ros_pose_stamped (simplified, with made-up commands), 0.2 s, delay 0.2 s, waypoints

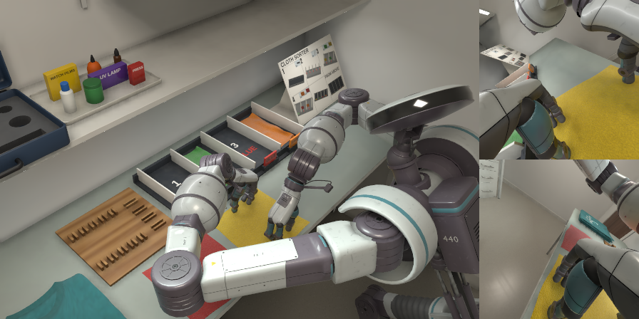R 412 156 28, 0 1 -100, -3 100 1, 40, tips 17 8 153, 30 68 154, 6 68 155. L 602 120 30, 0 -2 -100, -4 100 -2, 40, tips 16 -8 153, 30 -68 155, 6 -68 154. Base. Camera -143 965 1131, 53 -57 -63, -72 -69 2
right_pose: {position: {x: 0.4115, y: 0.1556, z: 0.0284}, orientation: {x: 0.016, y: -1.000, z: -0.007, w: 0.000}}
right_gripper: {position: 0.0399}
right_thumb: {thumb_x: 0.0168, thumb_y: 0.0079, thumb_z: 0.1531}
right_index: {index_x: 0.0297, index_y: 0.0681, index_z: 0.1545}
right_middle: {middle_x: 0.0059, middle_y: 0.0684, middle_z: 0.1546}
left_pose: {position: {x: 0.6024, y: 0.1200, z: 0.0305}, orientation: {x: 0.018, y: -1.000, z: 0.012, w: 0.002}}
left_gripper: {position: 0.0400}
left_thumb: {thumb_x: 0.0165, thumb_y: -0.0079, thumb_z: 0.1533}
left_index: {index_x: 0.0297, index_y: -0.0682, index_z: 0.1548}
left_middle: {middle_x: 0.0055, middle_y: -0.0684, middle_z: 0.1541}
base: {forward: 0.0000, left: 0.0000, turn_left: 0.000}

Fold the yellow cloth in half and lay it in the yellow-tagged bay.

right_pose: {position: {x: 0.4115, y: 0.1556, z: 0.0184}, orientation: {x: 0.016, y: -1.000, z: -0.007, w: 0.000}}
right_gripper: {position: 0.0397}
right_thumb: {thumb_x: 0.0170, thumb_y: 0.0077, thumb_z: 0.1531}
right_index: {index_x: 0.0297, index_y: 0.0696, index_z: 0.1543}
right_middle: {middle_x: 0.0059, middle_y: 0.0687, middle_z: 0.1545}
left_pose: {position: {x: 0.6024, y: 0.1200, z: 0.0205}, orientation: {x: 0.018, y: -1.000, z: 0.012, w: 0.001}}
left_gripper: {position: 0.0405}
left_thumb: {thumb_x: 0.0170, thumb_y: -0.0077, thumb_z: 0.1532}
left_index: {index_x: 0.0298, index_y: -0.0678, index_z: 0.1541}
left_middle: {middle_x: 0.0055, middle_y: -0.0686, middle_z: 0.1550}
base: {forward: 0.0008, left: 0.0000, turn_left: 0.000}
